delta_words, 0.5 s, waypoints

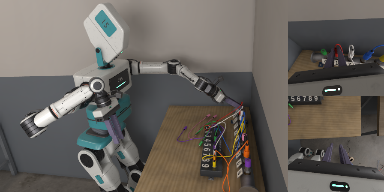R -181 611 1004, 22 97 -11, -44 0 -90, 27. L 462 687 1348, 80 59 -1, -1 0 -100, 13. Base. Camera 1659, -4 39 92, 99 11 0

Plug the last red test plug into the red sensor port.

R up 1 L down 2 tipleft 1 open 14 B500500500
